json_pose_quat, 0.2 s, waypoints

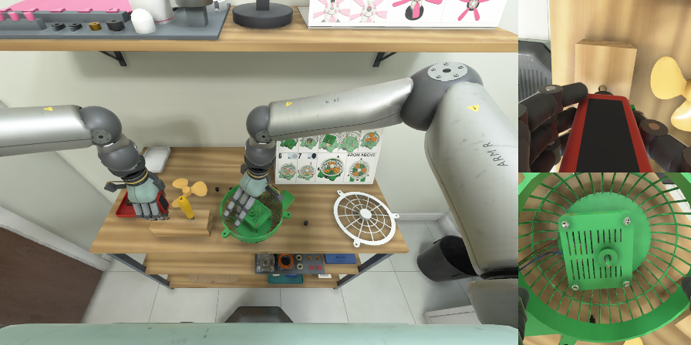R 484 21 135, 1 9 -100, -76 65 5, 126, tips 0 -75 145, 23 103 129, 0 73 147, -23 103 129. L 451 316 146, 0 0 -100, 100 1 0, 35, tips 0 26 144, 23 -23 146, 0 -27 146, -23 -26 146. Base. Head 0 50. Camera 134 5 699, 64 0 -77, 0 -100 0
{"right": {"position": [0.484, 0.021, 0.135], "rotation": [0.022, -0.418, 0.907, 0.038], "gripper": 0.126, "thumb": [0.000, -0.075, 0.145], "index": [0.023, 0.103, 0.129], "middle": [0.000, 0.073, 0.147], "ring": [-0.023, 0.103, 0.129]}, "left": {"position": [0.451, 0.316, 0.146], "rotation": [0.000, -0.702, -0.712, 0.002], "gripper": 0.035, "thumb": [0.000, 0.026, 0.144], "index": [0.023, -0.023, 0.146], "middle": [0.000, -0.027, 0.146], "ring": [-0.023, -0.026, 0.146]}, "base": [0.000, 0.000, 0.000], "head": [0.001, 0.874]}

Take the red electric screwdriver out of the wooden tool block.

{"right": {"position": [0.478, 0.013, 0.155], "rotation": [0.080, -0.463, 0.872, 0.139], "gripper": 0.114, "thumb": [0.000, -0.065, 0.145], "middle": [0.000, 0.064, 0.146], "ring": [-0.023, 0.102, 0.130]}, "left": {"position": [0.451, 0.314, 0.194], "rotation": [0.002, -0.702, -0.712, 0.000], "gripper": 0.020, "thumb": [0.000, -0.017, 0.119], "index": [0.023, 0.001, 0.137], "middle": [0.000, -0.003, 0.138], "ring": [-0.023, -0.001, 0.137]}}
